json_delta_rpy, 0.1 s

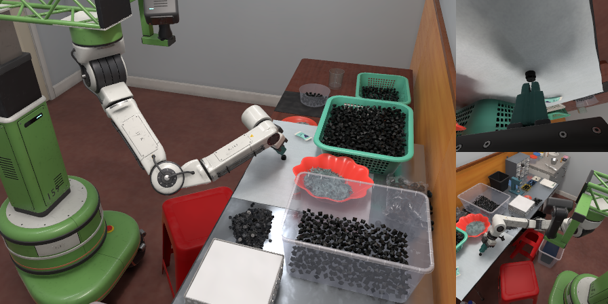R 826 251 771, 26 55 -79, -89 46 2, 2. Camera 1076 -983 1606, -29 78 -56, 94 33 -2

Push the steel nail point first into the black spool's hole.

{"arm": {"position": {"x": 0.0, "y": 0.0, "z": -2.1}, "grip": 0.04}}
